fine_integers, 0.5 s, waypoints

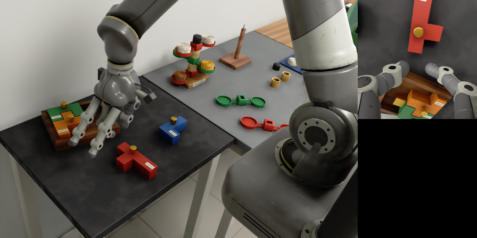R 497 159 95, 0 1 -100, -20 98 0, 26, tips 0 -26 176, 30 124 157, 0 24 178, -30 125 157. Camera -71 608 706, 50 -61 -61, -70 -70 13
49747,15949,9535,-3174,31223,75,2641,0,-2593,17600,3034,12441,15686,0,2378,17781,-3034,12466,15706

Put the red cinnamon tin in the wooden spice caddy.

44400,14886,9132,-1235,31399,-9,2657,0,-2583,17608,3034,12404,15726,0,2363,17790,-3034,12469,15729
